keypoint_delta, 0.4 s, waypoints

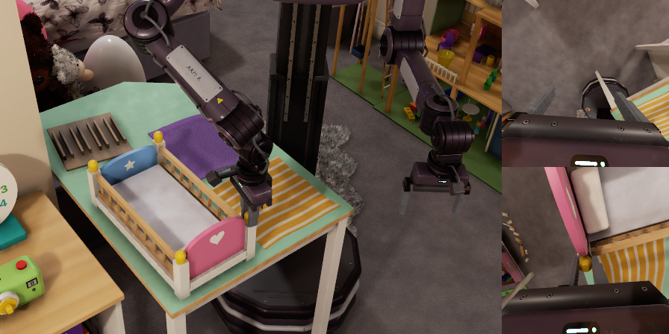R 37 1092 1077, 0 100 -1, -47 1 88, 22. L 438 1056 1079, -1 100 0, -100 -1 1, 110. Base. Camera 1964, 2 66 75, 100 -4 0

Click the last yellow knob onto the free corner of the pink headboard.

R501500500506501486492501513 L500500500500500499500500499 B500500500
